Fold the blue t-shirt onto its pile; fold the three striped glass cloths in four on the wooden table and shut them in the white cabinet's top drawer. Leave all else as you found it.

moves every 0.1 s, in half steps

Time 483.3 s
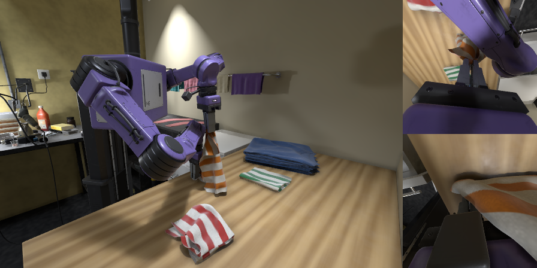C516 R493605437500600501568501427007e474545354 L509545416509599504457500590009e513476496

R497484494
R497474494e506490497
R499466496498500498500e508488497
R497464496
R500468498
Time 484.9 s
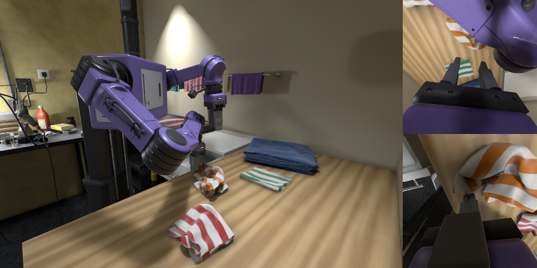C516 R492594434500600500568500427002e477540352 L514543423510599503466500594044e514478504

R492480487 L556496582500544498500e501538591
R493476485500496500500 L547500575501546496500e498540584
R495474485 L539504566501546494500
R497470484498496500500 L532508560501546492500
R501468484498496500500e504484487 L528510556501546492500
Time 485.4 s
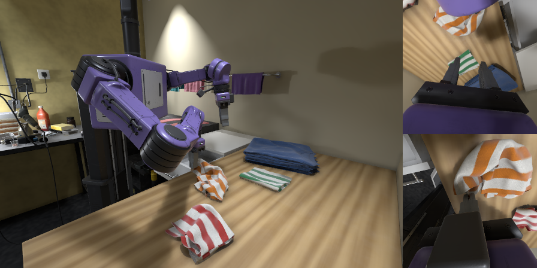C516 R492588431500600500570500429002e477537348 L526543439514599498502501600044e513485523

R501466484 L523512553501548492500
R503464483500496500500 L518514550499548492500e483544559
R505462483500496500500 L516514546498548490500e481544556
R508462485500494500500 L513516542498546490500e480544550
R510460486500494498500 L512516538498546490500e478544550
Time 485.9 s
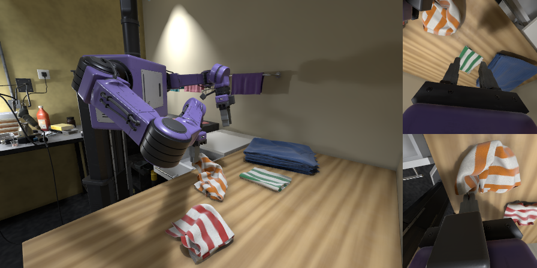C516 R493580427500600500573500431002e478533345 L530546449519598492537501593044e509492536

R514460486501494494500 L510518535497546492500
R515458483501494492500 L508518533495546493500
R517458481503494491500 L505520532495546493500
R519454479503494491500e497478480 L505522530495546493500
R519454479503494491500e494480479 L505522528495548493500
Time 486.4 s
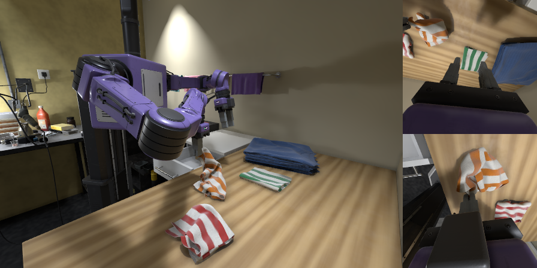C516 R497572424505600502575497434002e478527341 L532549455519597483563501578044e502500547

R521450478501494492500e497480482 L504524526495548493500
R520450476501494492500 L504524524493548493500
R522446476503494491500 L501526520493546493500
R522444476502492489500 L501526516493546493500
R525440478504490489500 L500526512493546495500e479526520
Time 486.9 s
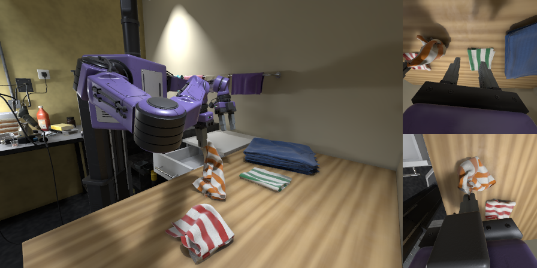C516 R502559418512599504578493438002e477521336 L533555460516594471588500548044e495505555

R529438477504488487500 L500528512491546495500
R531434477506486487500e484488476 L500530512489546498500
R533430478508484487500 L500532512487546496500
R533426478508484487500 L499532508487548496500
R535422478508484487500 L499532504487548496500
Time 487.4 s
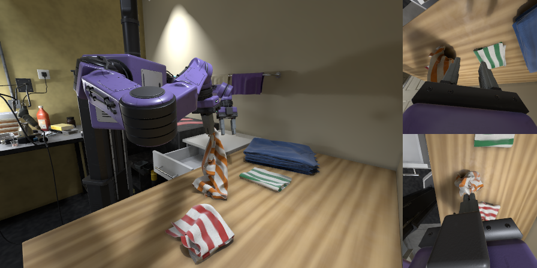C516 R509546414520598510583489446002e474516331 L534560462507592461598501519044e490508559

R537418478510482486500e490484486 L498532502488546498500
R537414480512480486500e490490487 L498534500488546500500
R539410481514478486500e493494493 L497534496488546500500
R538408482514478486500e492482489 L499534492490546500500
R532418485512480488500e494474491 L498528490490538500500
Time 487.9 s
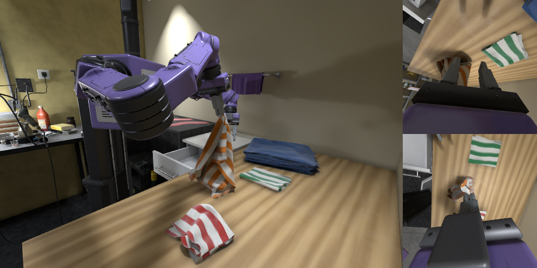C516 R518526409527593523590484458002e472511328 L534568462491588453598500482044e490512558

R525436490511484490500e494470489 L497522492494528499500
R513462494e497482492 L497514496496516501500
Re500490498 L496506499
hold
hold
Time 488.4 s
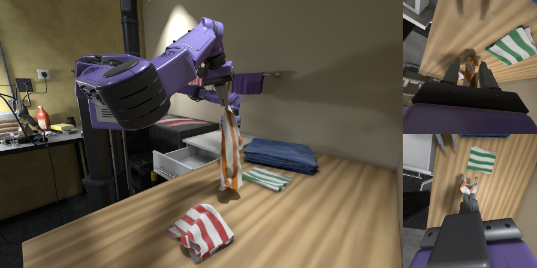C516 R521519408529591528591483463002e470506325 L534570461486586452596500472044e491514557

L498502500
hold
R498500500
hold
hold
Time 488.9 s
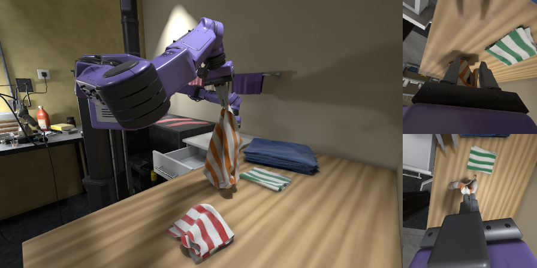C516 R521519408529592528591483463002e470506325 L534570461486586452596500472044e491514556

hold
hold
hold
hold
hold
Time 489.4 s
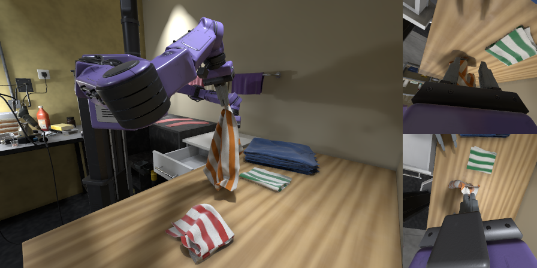C516 R521519408529592528591483463002e470506325 L534570461486586452596500472044e491514556

hold
hold
hold
hold
hold
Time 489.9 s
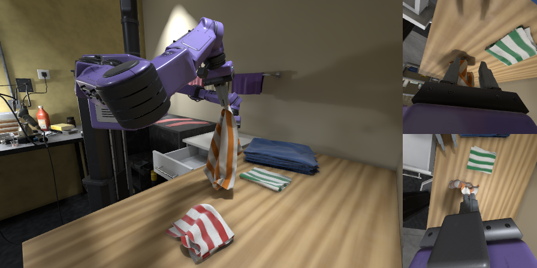C516 R521519408529592528591483463002e470506325 L534570461486586452596500472044e491514556

hold
hold
hold
hold
hold
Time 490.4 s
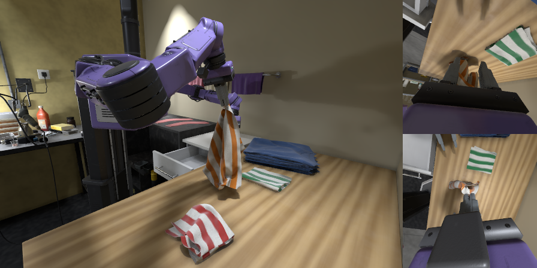C516 R521519408529592528591483463002e470506325 L534570461486586452596500472044e491514556

hold
hold
hold
hold
hold
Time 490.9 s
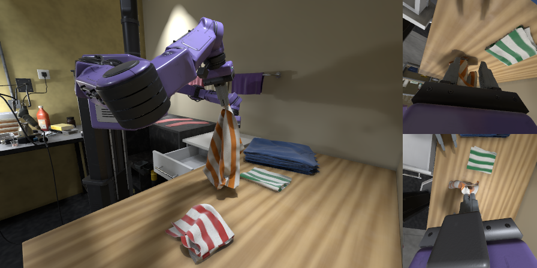C516 R521519408529592528591483463002e470506325 L534570461486586452596500472044e491514556

hold
hold
hold
hold
hold
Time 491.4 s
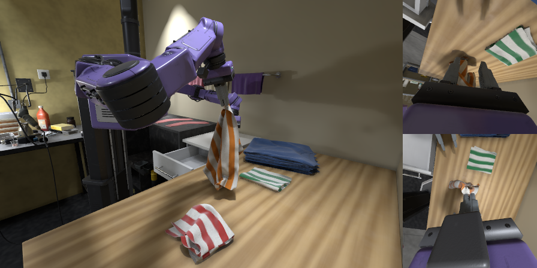C516 R521519408529592528591483463002e470506325 L534570461486586452596500472044e491514556

hold
hold
hold
hold
hold
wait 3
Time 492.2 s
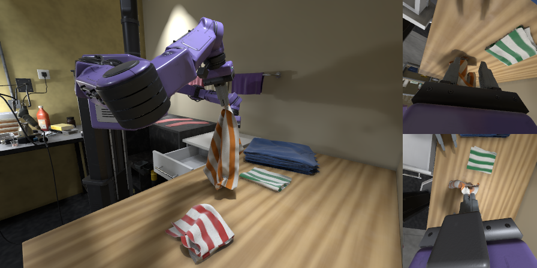C516 R521519408529592528591483463002e470506325 L534570461486586452596500472044e491514556

hold
hold
hold
hold
hold
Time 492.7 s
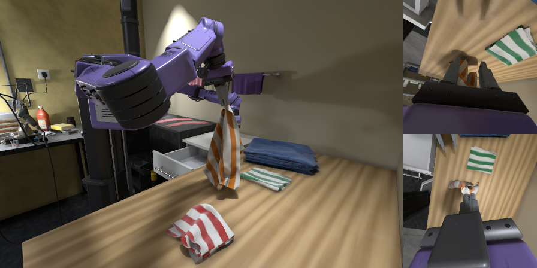C516 R521519408529592528591483463002e470506325 L534570461486586452596500472044e491514556

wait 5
L511500494494502501500
L528498483488502502500
L549494468481504505500e532528460
L564492455475504508500
L570490444469506509500
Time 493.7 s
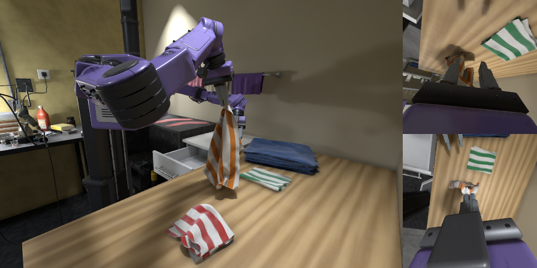C516 R520519408529592528591482463002e470506325 L539569458484583446596500471044e495517552

L570490436465506510500
L563488427463508512500
L554490422463510512500e547544403
L539492429467510511500
L527494443473508509500
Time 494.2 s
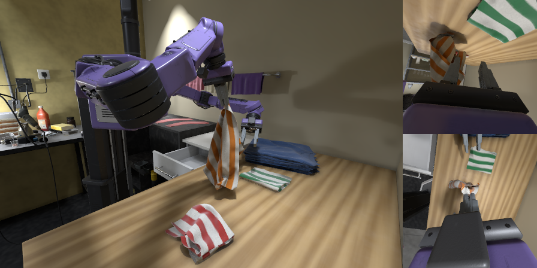C516 R521519408529592528591482463002e470506325 L554567442471563428593501464044e504525536

L513496465
hold
hold
hold
hold
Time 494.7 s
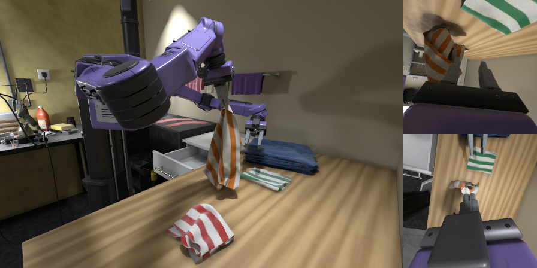C516 R521519408529592528591482463002e470506325 L556566437469557424593500462044e506526532

hold
hold
hold
hold
hold
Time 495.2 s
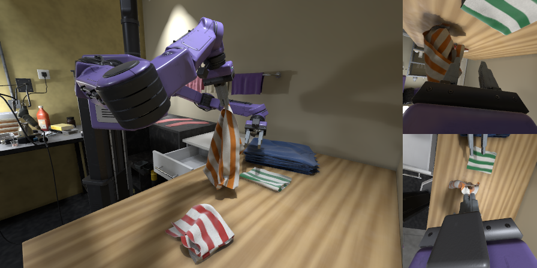C516 R521519408529592528591483463002e470506325 L556566437469557424593500462044e506526532

hold
hold
hold
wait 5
R496500501499492496500 L493498505498500500500
R496498501497484494500 L489496508496498501500
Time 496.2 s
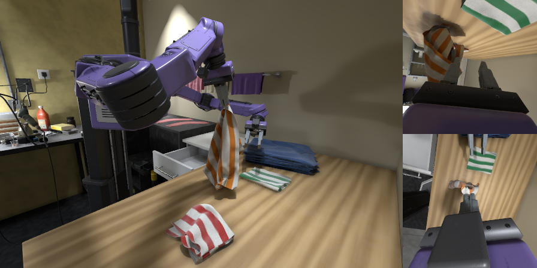C516 R521519408529591528591482463002e470507325 L556566437469557424593500462044e506526532

R496496501492474491500 L482494515494498501500
R496494501488466490500 L477494520492498501500
R496494501486460488500e504496501 L475492522492498503500
R496494501486458488500 L474492525492498503500
R498494500488460486500 L473492523490498504500
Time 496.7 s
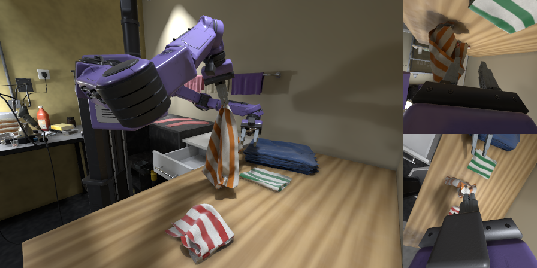C516 R520518408529592528596473491002e470506325 L552565442469553421593500464044e502527538

R498494498488460486500 L473490523490498504500
R496494499488460486500 L473490523490498504500
R496494499486458486500e502492502 L473490523492498503500
R496496501486458486500 L473492523492498503500
R496496501486458488500 L471492521492496503500
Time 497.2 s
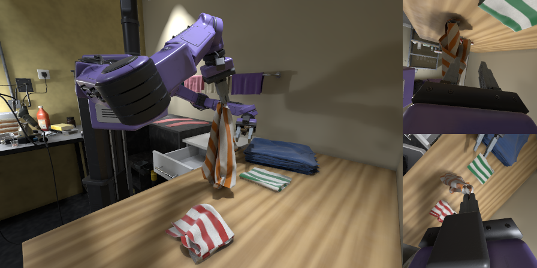C516 R520516408530591528590464523002e470505325 L547562446470547417594500466044e497527545

R496496501488458488500 L469490521492496503500
R496496501488458488500 L469490519492496503500
R496496499488460486500e502500502 L468490517492496503500e479508518
R496498499488460486500 L466492516490496504500
R496498499488460486500 L466492514
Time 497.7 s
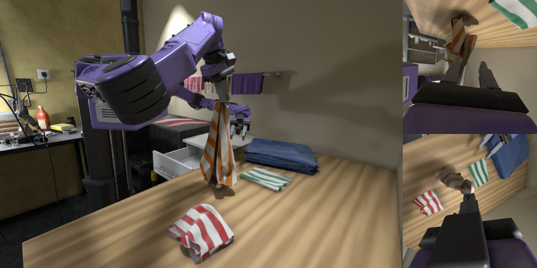C516 R520516407529591528575460552002e470505325 L541560450472541413595500469044e491527552

R496498501488458488500e505500505 L464492514492498501500
R496498501486458488500 L465490512492498501500
R498500498486458486500 L465492512492496501500
R496500499486460486500 L465492510492496503500
R496500501488460486500 L465494510494496503500
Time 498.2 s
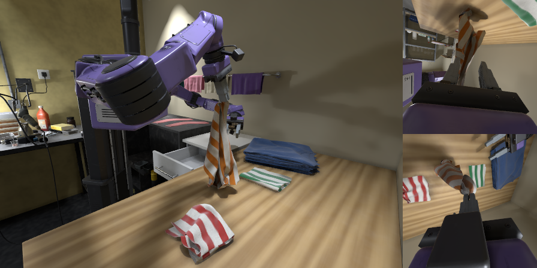C516 R520515407529591528554460574002e470505325 L535558452473537411596500471044e485526557

R496500501488460488500e502500502 L467494508494496503500
R496500501488458488500 L467494508494496501500
R498502498486458486500 L464492506492496501500
R496500501488460486500 L464494504494496501500
R496500501488466488500 L468496503494496501500
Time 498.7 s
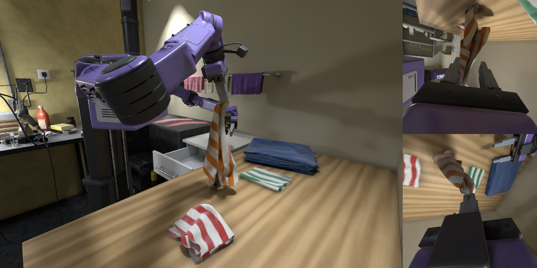C516 R520515407529591528523464591002e470505325 L527557454476532408597500475044e480523562

R496500501492474491500 L476498502
R498502498495484495500
R498502500498492498500 L492500499
hold
hold
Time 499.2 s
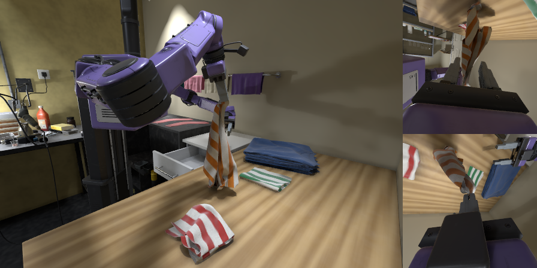C516 R520515407529591528513467593002e471506326 L525556454477531408597500475044e478522563

hold
R496500501
hold
hold
R496500501
hold
hold
R496500501
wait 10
L501500492498504500500
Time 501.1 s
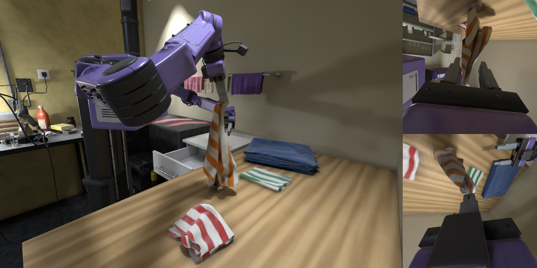C516 R520515407529591528513467593002e471505325 L525556454477531408597500475044e478522563

L507502483498510500500
L513502465496518501500
L517504453496524503500e560550433
L513504443494528503500
L508506438496530503500
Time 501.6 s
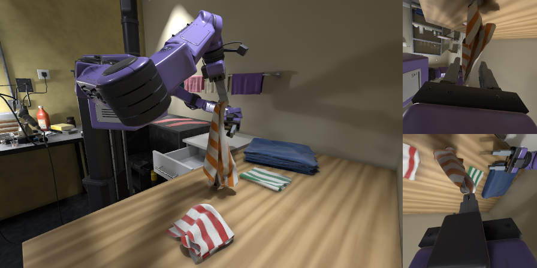C516 R520515407529591528513467593002e471505326 L527557448466529410594500465044e486529555

L500508437496530501500
L494508438496530501500
L488510439496528501500
L482512440498528500500
L474514441498526500500
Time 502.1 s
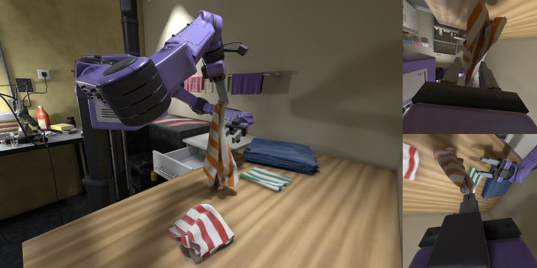C516 R520515407529591528513467593002e471505326 L527558433445525420583500444044e498534538

L469514444498524500500e530518422
L461514448498518500500e518520438
L457514450e510520452
L454516453500506500500e504516465
L454514455e503516469
